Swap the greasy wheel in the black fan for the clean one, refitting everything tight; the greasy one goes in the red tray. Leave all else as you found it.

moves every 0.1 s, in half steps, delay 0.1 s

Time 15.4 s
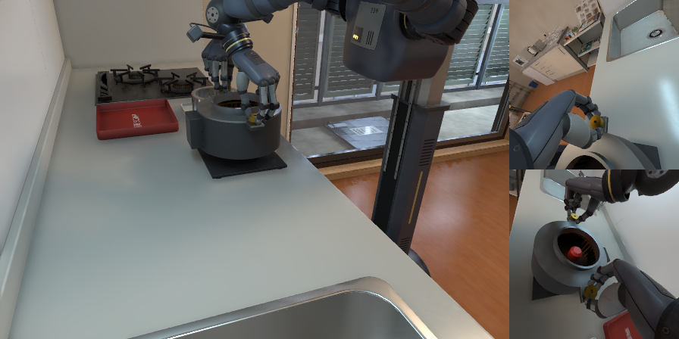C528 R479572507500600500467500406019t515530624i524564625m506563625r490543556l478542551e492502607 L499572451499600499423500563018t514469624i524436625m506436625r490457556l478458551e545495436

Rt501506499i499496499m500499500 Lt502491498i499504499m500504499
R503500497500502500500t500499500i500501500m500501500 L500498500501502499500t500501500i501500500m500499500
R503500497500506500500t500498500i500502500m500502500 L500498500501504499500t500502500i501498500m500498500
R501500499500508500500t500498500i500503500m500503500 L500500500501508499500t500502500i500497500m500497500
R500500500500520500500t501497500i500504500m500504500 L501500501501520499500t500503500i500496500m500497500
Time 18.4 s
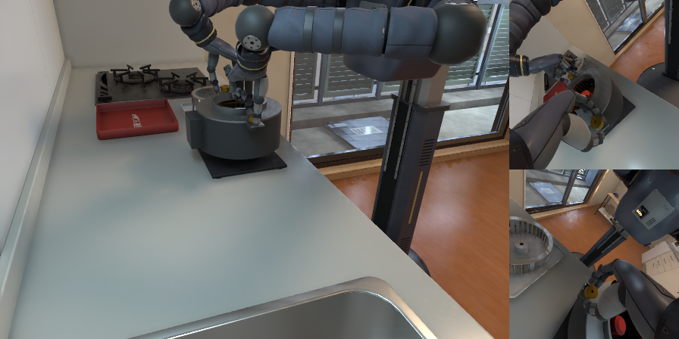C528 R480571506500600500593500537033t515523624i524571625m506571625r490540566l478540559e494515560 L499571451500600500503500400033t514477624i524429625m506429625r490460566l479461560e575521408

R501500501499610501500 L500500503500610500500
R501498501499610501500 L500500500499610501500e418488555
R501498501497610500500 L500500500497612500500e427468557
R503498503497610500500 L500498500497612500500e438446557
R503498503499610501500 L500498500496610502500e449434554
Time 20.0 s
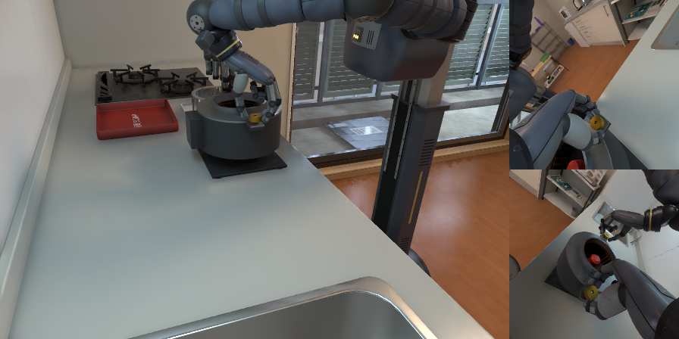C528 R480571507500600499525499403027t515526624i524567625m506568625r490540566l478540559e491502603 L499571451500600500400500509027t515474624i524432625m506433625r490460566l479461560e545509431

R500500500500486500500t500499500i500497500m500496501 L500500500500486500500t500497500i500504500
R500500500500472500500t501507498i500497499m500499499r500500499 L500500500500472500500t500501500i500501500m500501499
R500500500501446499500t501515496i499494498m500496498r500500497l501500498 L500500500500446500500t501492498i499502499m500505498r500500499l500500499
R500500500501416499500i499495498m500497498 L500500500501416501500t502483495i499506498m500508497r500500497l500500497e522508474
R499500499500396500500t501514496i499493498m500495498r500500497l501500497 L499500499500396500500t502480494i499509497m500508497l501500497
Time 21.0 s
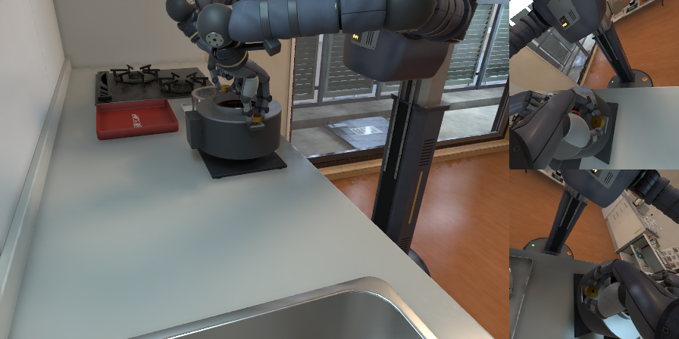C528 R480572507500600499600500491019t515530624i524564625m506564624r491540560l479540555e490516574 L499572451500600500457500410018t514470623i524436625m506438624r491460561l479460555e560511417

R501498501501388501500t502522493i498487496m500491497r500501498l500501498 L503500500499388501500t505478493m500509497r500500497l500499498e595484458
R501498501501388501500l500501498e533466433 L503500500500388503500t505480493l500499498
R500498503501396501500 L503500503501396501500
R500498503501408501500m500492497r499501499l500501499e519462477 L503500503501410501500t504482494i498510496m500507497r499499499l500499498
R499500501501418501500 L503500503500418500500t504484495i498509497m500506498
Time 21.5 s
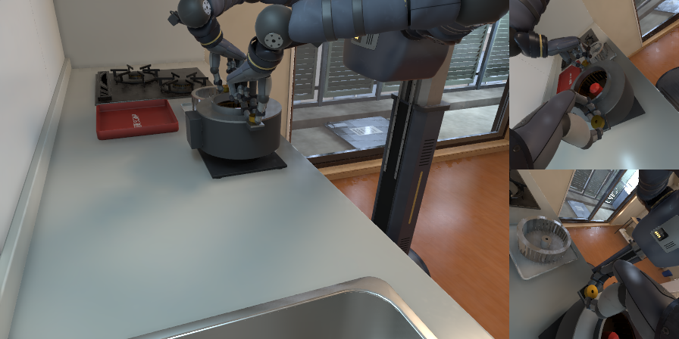C528 R480571506501600500562500579019t516529624i523564625m506563624r491540557l478541552e497512554 L499571450500600500553500416018t514470624i524436625m506438625r491460558l479459552e583506407

R497500503500426503500e500486506 L502500504499428501500t504485495l500499499e524446509
R499500504499436501500t500516495i499490497m500495498r500501499l500500499e491500516 L502500504499436501500t504483495r500498499
R497500503500440500500t499514496i499492498m500496499e491502519 L502500504499440499500e500452517
R499500501500442500500r500502499 L502500504499442499500t504482494i499510497m499507497e499482507
R499500501500438500500t500515496m500495498 L502502504500438500500r500499499e496508499
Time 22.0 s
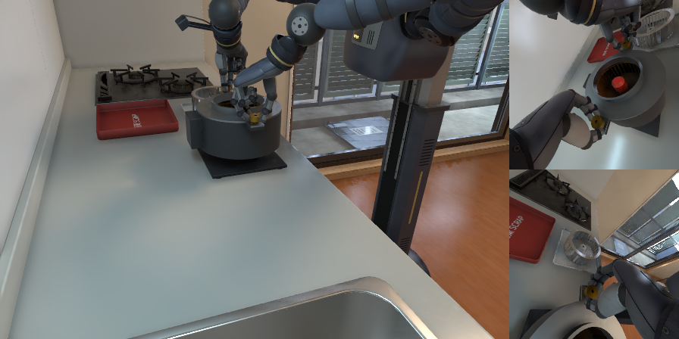C528 R480571506501600500501500600019t515529624i524564625m506563625r490542556l478542551e497509556 L499571450501600500594500465018t514471624i523436625m506438625r490458556l478458551e589494409

R499500501499434501500t501514496m500496498 L502500504499434501500e489526495
R499500501499430501500t501513497e501458525 L499500504497430500500t505479493i498511497m500508497e476536494
R499500501500418500500 L499500504497416500500e452526504
R499500501500402500500t501514496 L499500504499400501500
R497500503500392500500e482478571 L497500503499392501500t505481493m500507497e409476544
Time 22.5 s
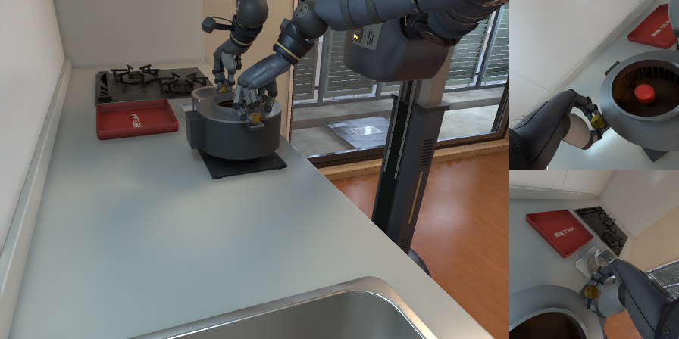C528 R480571506500600500433500574020t514529624i524564625m506564625r490543556l478542551e496499566 L500571450500600501593500537018t515470624i524436625m506438625r490457556l478458551e580499410

R497500503500390500500m500495498 L496500504499388499500t505482495i498510497m500506498
R497500503500390500500t502517495i499491497m500494498 L496500504497388497500t505483495
R497500500500390500500t502519494i499489497m500493498 L496500502499388499500i499509497m500505498e408494562
R497500500500390500500t502520493i499489496m500493497 L496500502499388499500t504484495e421488563
R497500500499390499500t502519494i498490497 L496500502499390499500i499508497
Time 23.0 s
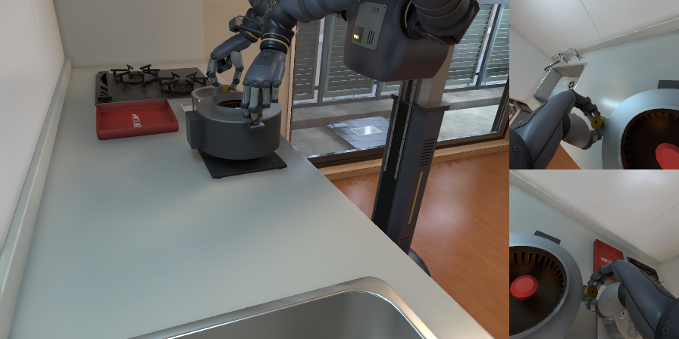C528 R480571507500600500400500493019t514529624i524564625m506564625r490543556l478542551e493496584 L500571451500600501527499596018t514471624i523436625m506438625r490457556l478458551e561496422

R497500500499396499500t502514496i498492497m500496498 L496500502499398499500e445512544
R499500499500406500500t502516495i498491497m499495498 L497500500499406499500t506483495i498509497m500506498
R499500499500418500500t501519493i498489496m499493497 L497500500499416499500t506479493i498511497m500508497e468500533
R499500499499430499500t501520493i498488496m500492497 L499500499501428499500t506478492i498512496e475492532
R499500499499446499500t501515495i499490497m500495498 L497500497500446500500m500508497e484482529
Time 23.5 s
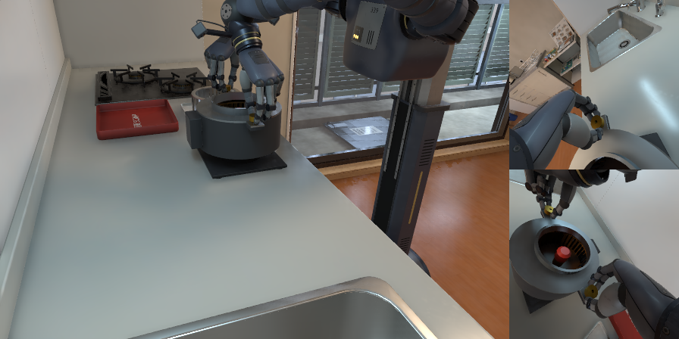C528 R480571507500600501444500417019t515530624i523565625m505564624r490543556l478542551e492500604 L500571451500600500441500581018t514470624i523436625m506438625r490457556l478458551e548497433

R499500499500470500500 L497500497500470500500
Rt501515496
R499500499500498500500 Lt505480493
hold
hold
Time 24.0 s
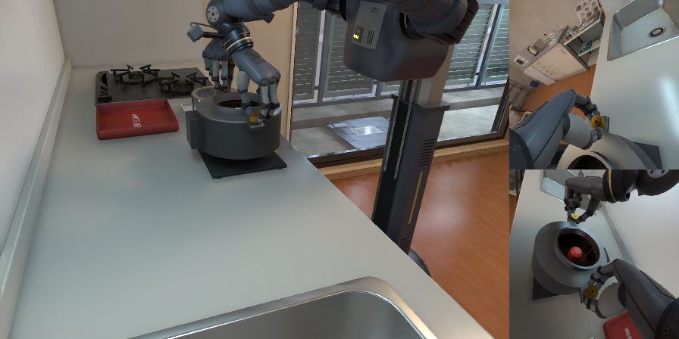C528 R480571507500600500467500406019t515530624i524564625m505563624r490543556l478542551e492502607 L499571451500600500422500563018t515470624i523436625m506438625r490457556l478458551e546495436

Lt505481494i499512497
hold
R500500497
Lt505483495i498511497m500506498
Lt504484495i498510497m500505498
Lt504485496i499509497
Lt504486496m500504498
Rt500514496i499492498m500496499 Lt504488497i499508498m500504499
R497500497500502500500t500506498i499496499m500498499 L497500497500504500500t502494498i499503499m500502499
R497500497500508500500t500499500i500501500m500501500 L497500497500508500500t500501500i499500500m500499500
R499500499500520500500t500499500i500502500m500502500 L497500497500522500500t500502500i500498500m500498500
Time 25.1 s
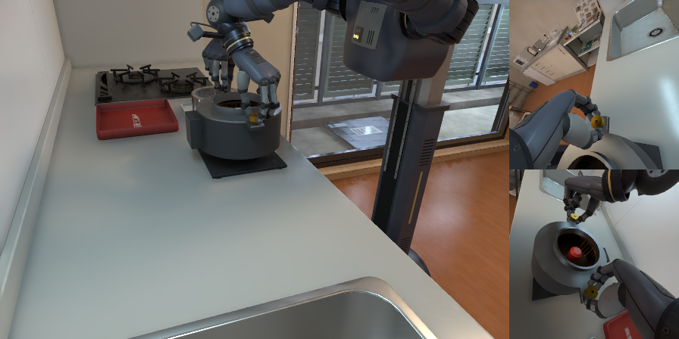C528 R480571507500600500466500406020t515528624i524564625m505563624r490543556l478542551e492502607 L499571451500600500423500564020t515471624i524435625m506437625r490457556l478458551e546495436

R499500499500536500500t500498500i500503500m500503500 L497500497500538500500t500503500i500497500m500497500
R500502500500558500500t500497500i500504500m500504500e499492477 L499500499500558500500t500503500i500496500m500497500e515480495
R501502499500578500500t501496500i500504500m500504500r500499502l500499501 L500500500500578500500t500504500i500496500m500494500r500501502l500501501
R501500499500592500500m500503501r500498506l501498505 L501500499499592499500m500494500r500502506l501502505
R500498497500602500500m501502501r500499504l501499504 L501500499500602500500m500497500r500501505l500501504e544478468
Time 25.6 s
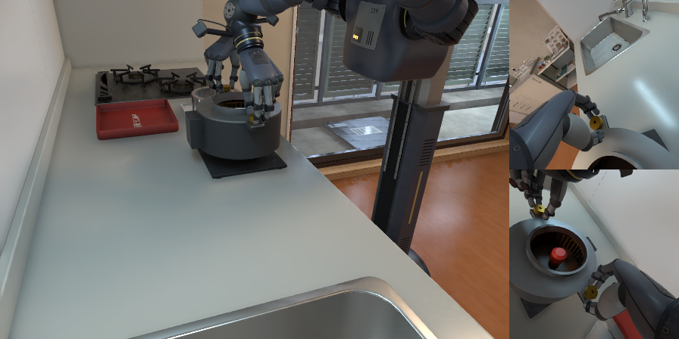C528 R479571507500600500425500434031t515523624i524569625m506569624r490542557l478541551e492500602 L499571451500600500463500593030t514476624i523430625m506431625r490458557l478459551e549492435

R501500499501608501500i500501500r500497504l500500504 L501500499500608500500r500501503l501502504e559498446
R501500499501612501500m500501500r500498504l500499504 L503498500500610500500r500500502l501502503
R501500499503612500500m500501500 L503500500500610500500r500500502l501501503e580536424
R501500499501612499500l501499503 L500500500500610500500r500500502
R501502501501610499500r500500502 L500502500500608500500r500500502
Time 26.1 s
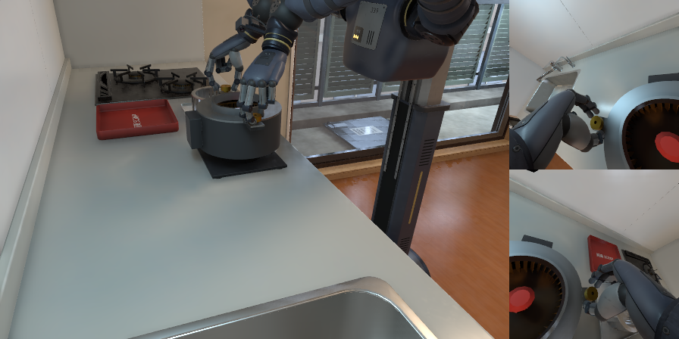C528 R479571506500600499403500526033t515522624i524571625m506571625r490539564l478539558e493498579 L499571451500600500558500581033t514477624i523429625m506429625r490459563l479461558e565493420

R501502501501608499500 L500500500500606500500r500500502l500500501e596552442
R501502501501602499500r500501501e521512431 L500498500501602501500l500500501
R501500501500592500500t500501500 L500500497501590501500r500501502l500500501
R500498500501580501500e505540466 L500500497501580501500
R500502503501574499500 L500502500501576499500
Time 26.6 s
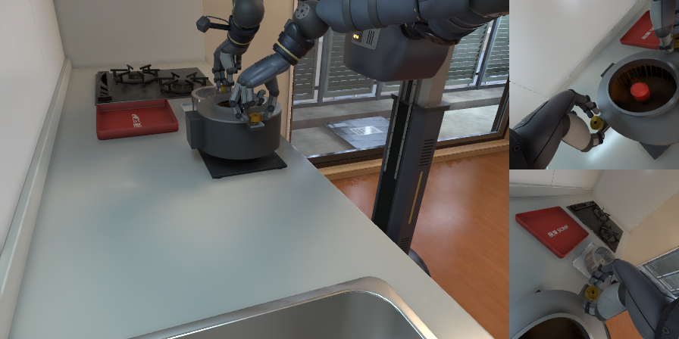C528 R480571506500600500462500593033t515523624i524571625m506571625r490540566l479539559e497502560 L499571451500600500600500504033t514477624i523429625m506429625r490460566l479461559e587503407

R497502503500572500500e505526477 L497500500501574499500
R499500501500572500500e511504477 L496498499500572500500e504538490
R501500499500572500500e511500480 L499498499500572503500e495560490
R501500499500578500500e507504487 L501502499500578500500e481566493
R500500500500582500500 L501500499500584500500e466562501
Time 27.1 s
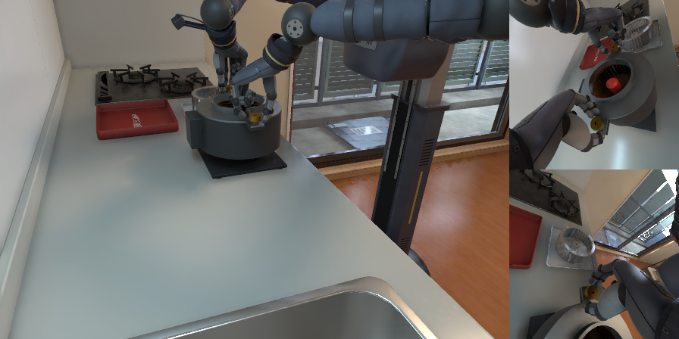C528 R480571506500600500529500596033t515523624i524571625m506571625r490540566l479539559e498509554 L499571451500600500581500441033t514477624i523429625m506429625r490460566l479461559e590512405

R497500503500590500500 L499502501500592500500
R497500503499600501500e478530535 L497500503500602500500
R497500503499608501500 L499498504500610500500
R499502504499610499500 L500500503500612500500
R500500503499610499500 L501500501500612500500
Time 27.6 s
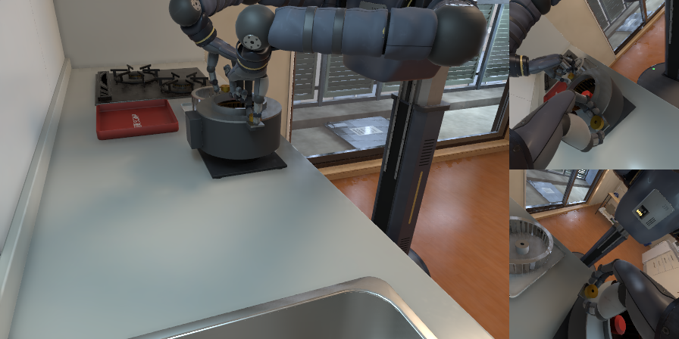C528 R479571506499600500593500537033t515523624i524571625m506571625r490540566l479539559e495514559 L499571451500600500504500400033t514477624i523429625m506429625r490460566l479461559e575522408

R501500501500610500500 L500500500500612500500e411492554
R501498501500610500500 L500500500497610500500
R501498501499610501500 L500498500497610500500e428474556
R501498501499610501500 L499498501497612500500e438450557
R503498500499610501500 L500498500496612502500e449434554
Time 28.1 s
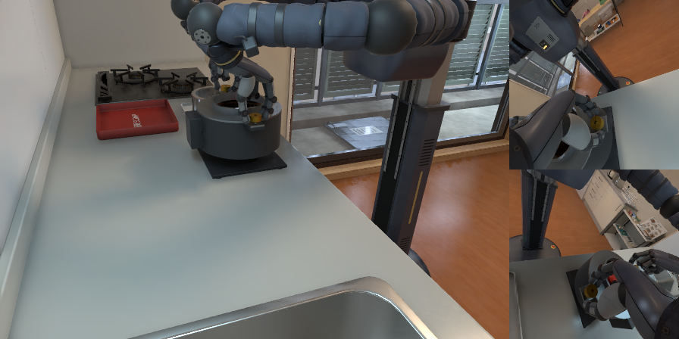C528 R479571506500600501581501441033t515523624i524571625m506571625r490540566l479539559e489512585 L499571451500600502417501444033t514477624i523429625m506429625r490460566l479461559e553521421

R504500501497596500500 L501498499496598502500e467436543
R504498501497576500500e514460552 L501498496497576500500
R503498500499546501500 L501498496500546500500
R501500499499520501500 L500502497500520500500
Le500490503
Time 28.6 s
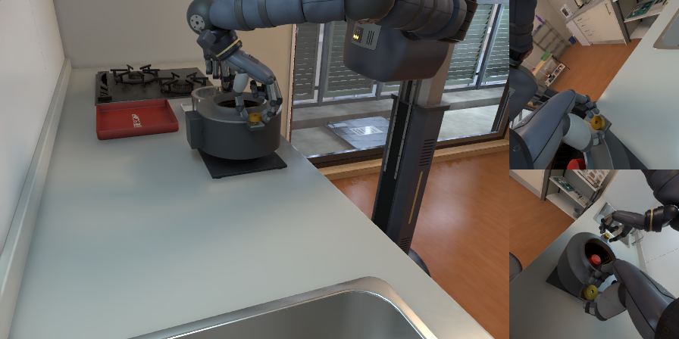C528 R480571507500600500526500403033t515523624i524571625m506571625r490540566l479539559e491502602 L499571451500600500400500509033t514477624i523429625m506429625r490460566l479461559e545509430

hold
hold
hold
hold
hold
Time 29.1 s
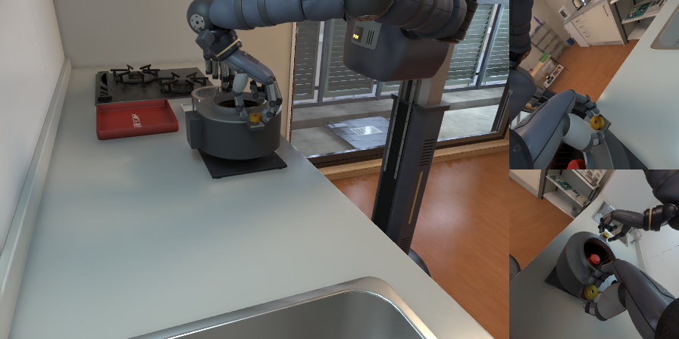C528 R480571507500600500525500403033t515523624i524571625m506571625r490540566l479539559e491501602 L499571451500600500400500509033t514477624i523429625m506429625r490460566l479461559e545508431

hold
hold
Rt500505500i500496500m500495500 Lt501496501i500505500m500505500
R501500499500498500500 L500500500500498500500
R501500499500496500500t500505500i500495500m500495500 L500500500500496500500t500496500i500505500m500505500
R500500500500492500500t500499500i500495500m500496500 L500500500500492500500t500499500i500501500m500501500
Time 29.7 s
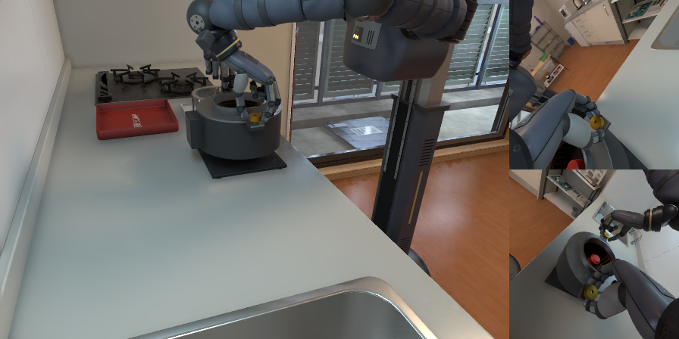C528 R480571506500600500526500403026t515526625i524567625m506566625r490540566l479539559e491501602 L499571451500600500400500508025t515473625i524433626m506433625r490460566l479461559e545508431

R500500500500480500500t500503499i499500500m500499499 L500498500500480500500t500493498i500504499m500503499r500500499
R500500500500464500500t500511497i499498499m500497498r500500499l500500499 L500500500500464500500t501484496i499508498m500507497r500500497l500499498
R500500500501432501500t501520495i499493498m500493497r500500497l501500497 L501500499500434500500t502480494i499510497m500509497l501500497
R500500500501404501500t502524492i499490497m500490496 L501500499500404500500i498510497m500507497r500500497l501500497e529506469
R503500497501392499500t501520493i499489496r500500497l501500497 L501500499501390501500t504480493i498511497m500507497r500500497l501499497
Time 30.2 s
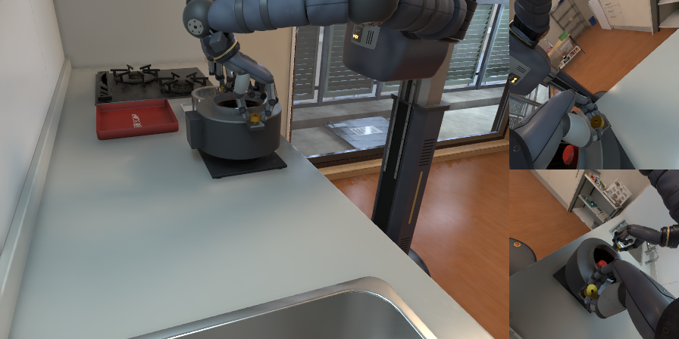C528 R479571507499600500560500420019t516531624i524566625m506564624r490540564l479539558e489508598 L499571451500600499404500471019t514470624i524435625m506437624r490460563l479461557e547510429

R504500498501390499500t501521493i498487496m499488496r500500497l500500497 L501498499501390501500t504479493m500508497r500500497l500500498
R503500500500388500500m499489496 L503498500501390501500r500500497l500500498e569502444
R501500501500388500500r500500497l500501498 L503500500500388500500i498512496r500500497l500500498
R501500501501388501500l500501498 L503500500500388500500e592492446
R501500501503388503500r500501497l500501498 L503500500501388501500i498511496r499499498l500499498e593486453
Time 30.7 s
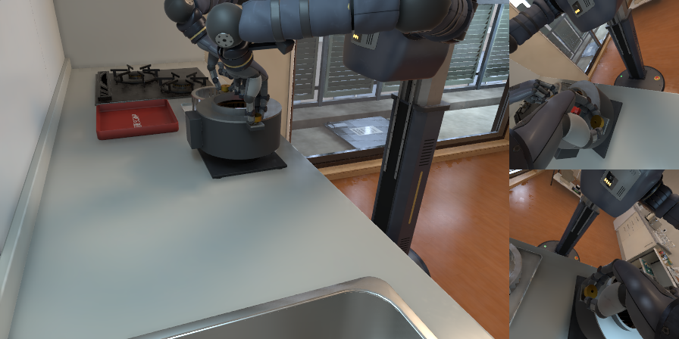C528 R480571506501600499600499509018t516530624i523565625m506562624r490540559l479540554e490516571 L499571451501600499475499403018t514469624i524435625m506437624r491460559l479460553e562511416

R501500501501388501500e533482424 L501500501501388501500
R500500503501390501500e531464441 L501500501500390503500
R500500503501400501500t501522492m500491496r499501499l500501499 L503498503500402503500t505479493r500499499l500499499
R500500503501412501500 L502500504500414500500t505481493i499510497m499506497
R497500503501422501500 L500500503500422500500t505479493i499512497m499508497r500499499l500499499e531454505
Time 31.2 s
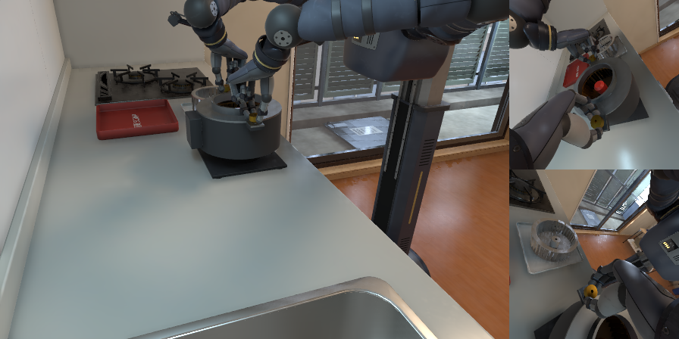C528 R480571506501600500550500587018t516530624i523565625m506562624r490541557l478541552e498511554 L499571450500600500565500424018t514469624i523435625m506437624r490459557l478459551e584506407

R497500503500430503500r500502499l500501499e499486507 L500500503500432500500r500499499
R497500503499438501500e492498514 L499500504500438500500r500498499
R497500503500442500500e489504520 L499500504499442499500t505480493i498511496m500507497e499462513
R497500503500440500500 L500500506499440499500e497494503
R497500500500436500500 L500500503499436499500t505481494i498509497m500505498e494518495
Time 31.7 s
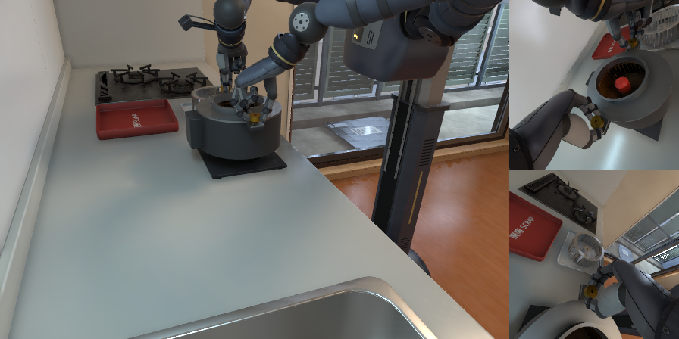C528 R480571506501600500491500600018t515530624i523565625m506562624r490543556l478542551e497508556 L499571451501600500597499474018t514470624i524436625m506437624r490457556l478458551e589494410

R497500500499432501500 L500500503499432501500e484530493
R497500500499426501500 L497500503499424501500t506479493i498511497m500507497e466536498
R496500502500412500500 L497500503497408500500
R496500502500398500500 L496500502499396499500
R496500502499390499500 L494500503499390499500
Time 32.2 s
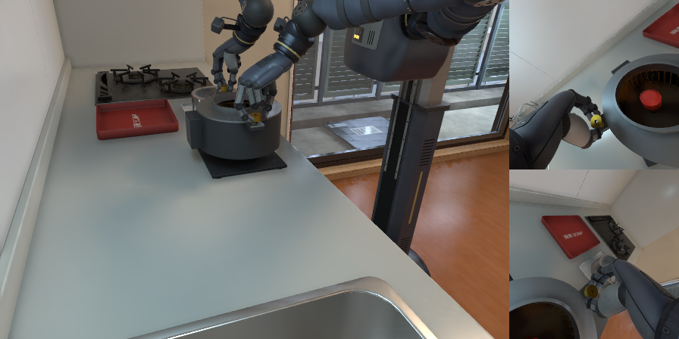C528 R480571506500600501428500569018t515530624i523565625m506563624r490543556l478542551e495503564 L500571451500600501590500544018t514469624i524435625m506437624r490457556l478458551e583499409

R497500500499388499500 L496500502499386499500e398478558
R497500500500388500500e489482594 L494500500496386499500
R497500500499390501500 L494500500497388497500
R497500497499390499500 L496500499499388499500e424498560
R497500497499392499500 L496500499499390499500
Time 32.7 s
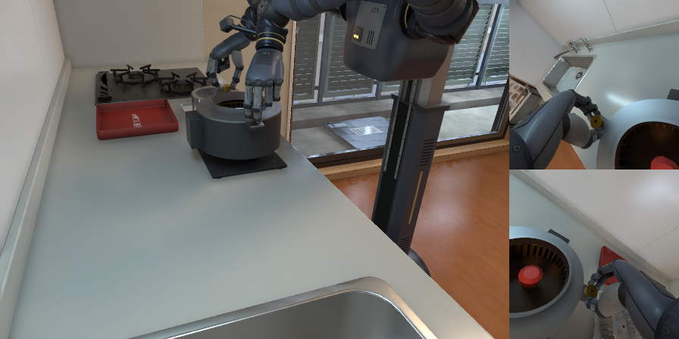C528 R480571507500600500403500475018t515530624i523565625m506563624r490543556l478542551e492498586 L500571451499600501510499600018t514469624i524435625m506437624r490457556l478458551e559496423

R499500499499400499500 L496498499497400497500e449510543
R500500497500410500500 L497500497500410497500t506481493m500506498e461502538
R500500497500422500500 L497500497500420497500e471496533
R500500497499434499500 L500498497499432499500e478494529
R500500497499454499500 L498500496500454500500e488488522
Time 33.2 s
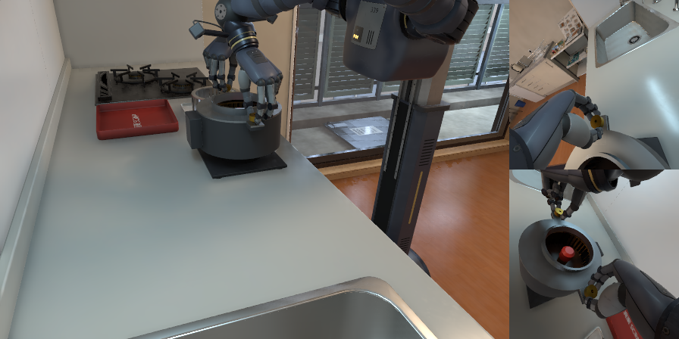C528 R480571507500600500453500412018t515530624i523565625m506563624r490543556l478542551e492501605 L499571451500600500433500574018t515469624i524435625m506437624r490457556l478458551e547496434

L498500496500480500500t506479493i498512496m500507498
hold
R501500496501498501500
hold
R501500499500500500500
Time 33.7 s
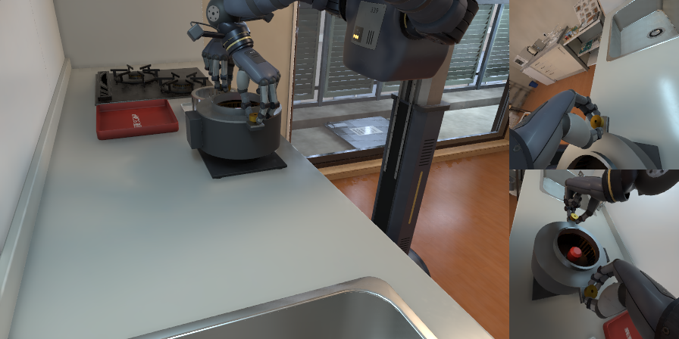C528 R480571507500600500467500406018t515530624i523564625m506563624r490543556l478542551e492503607 L499571451499600500423500563018t515469624i524435625m506437625r490457556l478458551e546494436

Lt506481493m500506497
Rt502521493i499489497 Lt505482494i498511497
R500500497500502500500t501510497i499495498m500496498 L500500497501502499500t503491498i499505499m500503499
R500500497500506500500t500499500i499500500m500501500 L500498497501506499500t501500500i500499500m500500501
R503500497500518500500t500499500i500502500m500502500 L500500497499518499500t500501500i500499500m500498500
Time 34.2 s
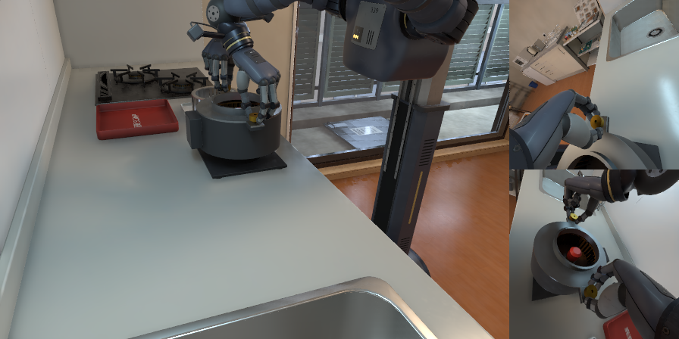C528 R480571507500600500466500406020t515529624i523565625m506563624r490543556l478542551e492503607 L499571451499600500423499564019t515470624i523435625m505437624r490457556l478458551e546494436

R501500499500534500500t500498500i500503500m500503500 L499500499499536499500t500502500i500497500m500497500
R501500499501556501500t501497500i500504500m500504500 L499500499500558500500t500503500i500496500m500496500
R500500500501576501500t501496500m500505500r500498502l500499502 L500498500501576499500t500505500i500496500m500495500r500502502l500501502e524478487
R500500497500592500500r500499504l500499503 L501498499500590500500m501495500r500501504l500501503
R499500499500602500500i501501500r500497504l501498506 L501500499500600500500t501503500m501497500r500503505l501503504
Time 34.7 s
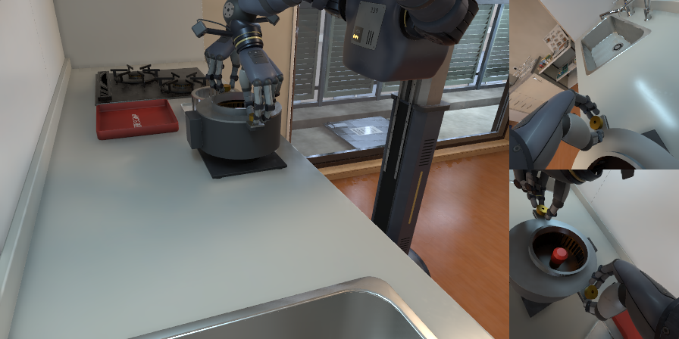C528 R480571507500600500427500432030t515524624i523569625m506569624r490542557l478541552e492500602 L499571451500600500462500592030t514475624i523430625m505431625r490458557l478459552e549492435

R500500500500608500500i501501500m500501501r500499506l501499504 L501500501500606500500r500501506l501501505e556500446
R500500500501610501500m500501501r500500504 L501500499500610500500
R501500499501612501500r500500504l500500502 L501500499500610500500r500499503l500500503e580524430
R501500499503612500500 L501500499500610500500r500500502e588542427
R500500500501612499500r500500502l500500502 L500500500500608500500r500500502l500500502
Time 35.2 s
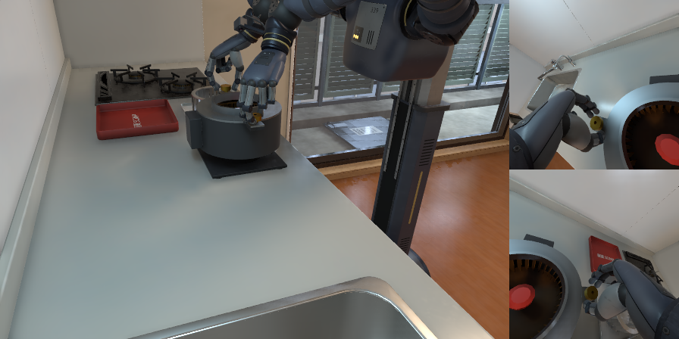C528 R480571506500600499403500524032t515523624i524570625m506571625r490540564l478540557e492498580 L499571451501600500556500583033t515477624i523429625m506429625r490459564l479461558e565492421

R500500500501608499500 L500500500501606501500e595534446
R501502501501604499500r500500501e521512429 L500500500501602501500
R501500501500592500500l501499501 L499498499501592501500
R500498500501582501500e505544463 L500500497500582500500
R499500501500576500500 L500502497500576500500
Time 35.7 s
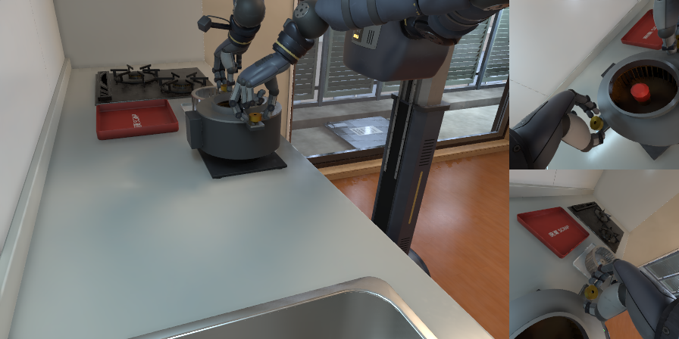C528 R480571506500600500468500595033t515523624i524570625m506571625r490540566l479539559e496505559 L500571451501600500600499498033t515477624i523429625m506429625r490459566l478461559e588502407

R497502503500572500500e506522476 L497500500500572500500
R499500501500568500500e512500476 L497498500501570501500e505544489
R500500500500568500500e511498480 L500498500501570501500e498562487
R501500499500574500500e507504487 L503502497500576500500e486568492
R500500500500580500500 L499502499500582500500e472564498
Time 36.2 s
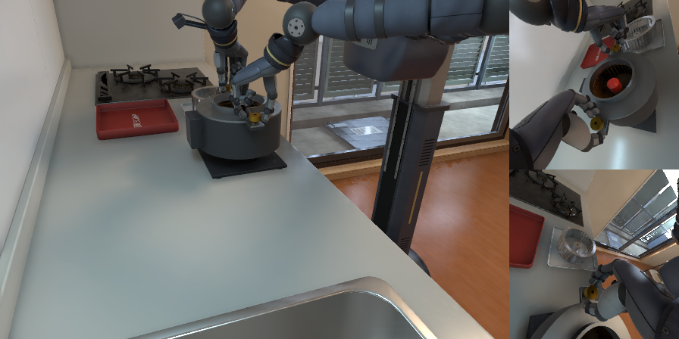C528 R480571506500600500526500597033t515523624i524570625m506571625r490540566l479539559e498508554 L499571451500600500582500443033t515477624i523429625m506429625r490459566l478461559e590510405

R499500501500588500500 L499502501500590500500
R497500503499600499500 L499500501500600500500
R497502503499606499500e475524550 L499498501500608500500
R499500504500610500500 L500498503500612500500
R500500503500610500500 L500498503500612500500
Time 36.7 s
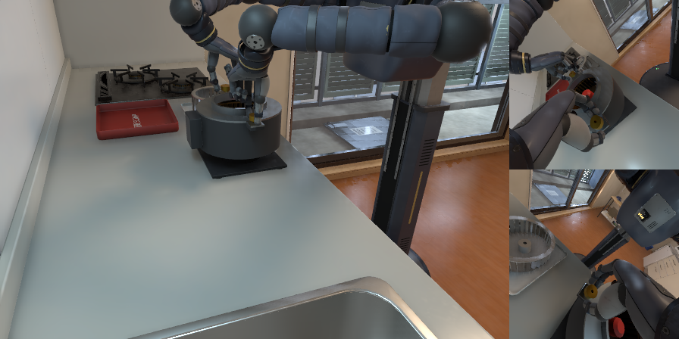C528 R480571506500600500591500541033t515523624i524570625m506571625r490540566l479539559e495513558 L499571451500600500508500400033t515477624i523429625m506429625r490459566l478461559e576521408

R501500501499610501500 L500500503500612500500e410492552
R501500501499610501500e475498614 L499500501497612500500
R501498501497610500500 L500498500497610500500
R500498503497610500500 L500500500497610500500e437468556
R501498501499610501500 L500500500497612500500e446436557
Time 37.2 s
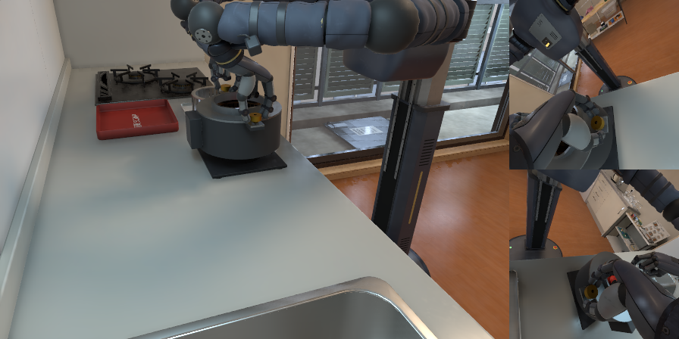C528 R480571506500600501583500444033t515523624i524570625m506571625r490540566l479539559e488513584 L499571451500600502420501440033t515477624i523429625m506429625r490459566l478461559e554520421

R503498500499600501500 L500496497496602502500e466438545
R504498501497580500500 L501498499497580500500
R503498500497554500500 L501500496500554500500
L498502496500526500500
R500500497500506500500
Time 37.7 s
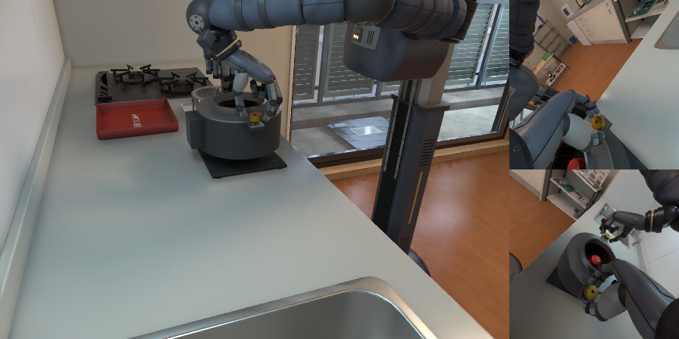C528 R480571507500600500526500403033t515523624i524570625m506571625r490540566l479539559e491502602 L499571451500600501400500509033t515477624i523429625m506429625r490459566l478461559e545510430

L500500500
R501500501
hold
hold
Rt500503500i500498500m500496500 Lt500498500i500504500m500503500
